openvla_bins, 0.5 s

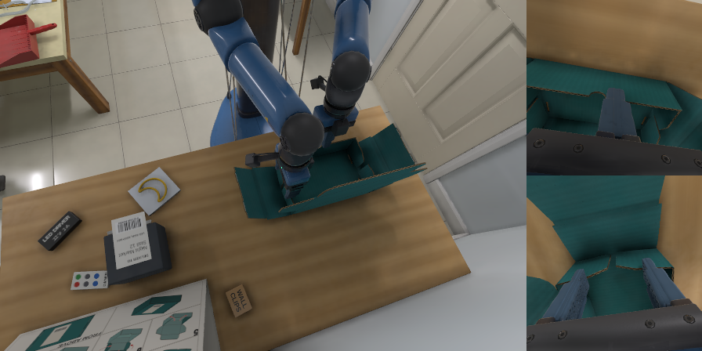R 58 11 659, -5 37 93, -28 -90 35, 72. L 170 -93 703, -1 50 86, 96 -24 15, 0. Base. Camera 699, 6 -35 -93

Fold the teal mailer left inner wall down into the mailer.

128 128 128 128 128 128 198 176 120 84 122 110 134 68 128 128 128
